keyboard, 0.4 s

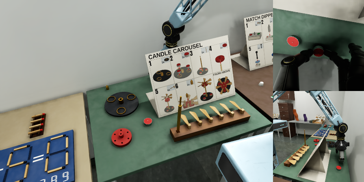R 130 611 897, -6 99 14, -93 0 -38, 32, tips 0 -29 176, 30 102 173, 0 27 178, -30 102 173. Camera 653, -6 64 76, 100 10 0

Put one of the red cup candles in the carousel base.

> a81 r25 s39 x15 index 0 -3 2 ring 0 -3 2
